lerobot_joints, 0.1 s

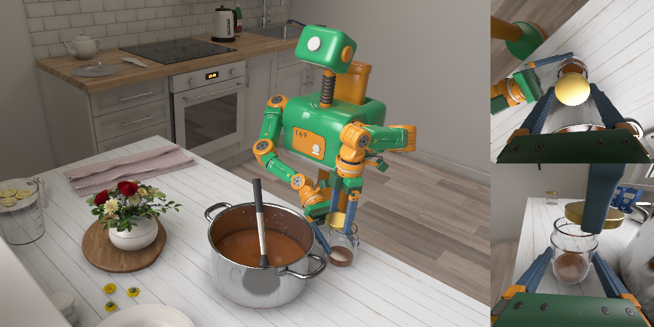R joints 63 -20 -86 61 27 -21 -144, 384 313 43, 36 88 -31, 93 -37 1, 75. L joints 130 49 -118 68 112 -102 -17, 398 302 133, 1 -1 -100, 53 85 -1, 69. Torso joints 658. Camera 1197 713 742, -64 -60 -47, -70 72 3
{"right_j1.pos": 63.2, "right_j2.pos": -20.3, "right_j3.pos": -85.7, "right_j4.pos": 60.8, "right_j5.pos": 27.0, "right_j6.pos": -21.3, "right_j7.pos": -144.1, "right_grip.pos": 94, "left_j1.pos": 129.6, "left_j2.pos": 48.5, "left_j3.pos": -117.6, "left_j4.pos": 67.5, "left_j5.pos": 112.3, "left_j6.pos": -102.1, "left_j7.pos": -16.5, "left_grip.pos": 86, "t1.pos": 658.4}

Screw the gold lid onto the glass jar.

{"right_j1.pos": 62.9, "right_j2.pos": -20.3, "right_j3.pos": -85.4, "right_j4.pos": 61.2, "right_j5.pos": 26.4, "right_j6.pos": -21.6, "right_j7.pos": -143.9, "right_grip.pos": 82, "left_j1.pos": 129.6, "left_j2.pos": 48.6, "left_j3.pos": -117.6, "left_j4.pos": 67.6, "left_j5.pos": 112.3, "left_j6.pos": -102.1, "left_j7.pos": -16.4, "left_grip.pos": 74, "t1.pos": 658.5}
